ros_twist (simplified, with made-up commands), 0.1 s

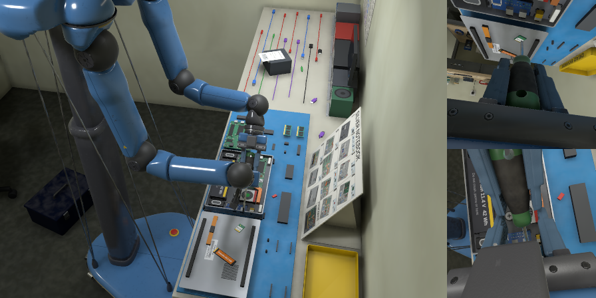R 474 -127 148, 0 66 -75, 100 -1 0, 44. L 475 -97 160, -1 -72 -69, 100 -1 0, 33. Base. Camera 618 -1194 1259, -15 73 -67, 98 19 -1

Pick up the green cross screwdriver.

right_twist: {linear: {x: -0.029, y: -0.118, z: 0.007}, angular: {x: -0.66, y: 0.01, z: 0.00}}
right_gripper: {position: 0.044}
left_twist: {linear: {x: 0.000, y: 0.000, z: 0.000}, angular: {x: 0.00, y: 0.00, z: 0.00}}
left_gripper: {position: 0.024}
cmd_vel: {linear: {x: 0.000, y: 0.000}, angular: {z: 0.00}}
